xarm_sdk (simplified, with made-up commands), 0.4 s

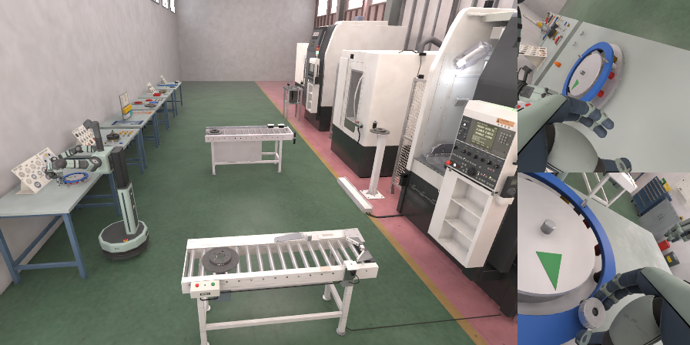R 560 -114 909, 0 0 -100, -59 81 0, 35, tips 13 15 104, 20 63 105, 5 63 105, -8 34 56. L 427 186 970, 0 0 -100, -1 100 0, 35, tips 12 -16 104, 20 -63 105, 5 -63 105, -8 -34 55. Base. Camera -1189 3054 2307, -12 -91 -41, -99 12 1
right.set_servo_cartesian([560.4, -114.0, 909.2, -179.8, 0.1, -143.9])
right.set_gripper_position(366)
right.move_thumb(12.9, 15.5, 104.2)
right.move_index(20.1, 62.9, 104.9)
right.move_middle(5.3, 62.7, 104.8)
right.move_ring(-8.3, 33.6, 55.5)
left.set_servo_cartesian([427.2, 186.5, 969.8, -179.9, -0.2, -179.6])
left.set_gripper_position(367)
left.move_thumb(12.1, -15.6, 104.3)
left.move_index(19.8, -62.9, 105.5)
left.move_middle(5.4, -63.1, 105.4)
left.move_ring(-8.3, -33.6, 55.4)
base.move(0.0, 0.0, 0.0)

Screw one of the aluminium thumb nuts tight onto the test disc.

right.set_servo_cartesian([560.5, -113.6, 910.3, -180.1, -0.4, -125.8])
right.set_gripper_position(370)
right.move_thumb(12.8, 14.9, 104.1)
right.move_middle(5.3, 62.6, 104.8)
right.move_ring(-8.3, 33.6, 55.6)
left.set_servo_cartesian([426.6, 187.3, 970.0, -179.9, -0.2, -179.6])
left.move_thumb(12.2, -14.7, 104.3)
left.move_index(19.8, -62.9, 104.7)
left.move_middle(5.4, -62.8, 104.7)
left.move_ring(-8.3, -33.6, 55.6)
base.move(-0.1, -0.2, 0.0)
